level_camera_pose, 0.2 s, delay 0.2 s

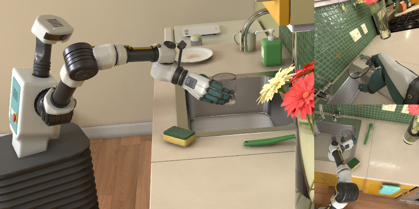R 161 708 1591, 84 47 28, 31 -1 -95, 67, tips 15 8 124, 20 90 125, 3 90 125, -13 88 122, -27 83 111. Camera 1769, -4 42 91, 100 10 0
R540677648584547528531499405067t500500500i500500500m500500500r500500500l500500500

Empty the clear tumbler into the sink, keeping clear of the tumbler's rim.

R545678658575547546552500415052t503533494i500482499m501489499r501495500l499503498
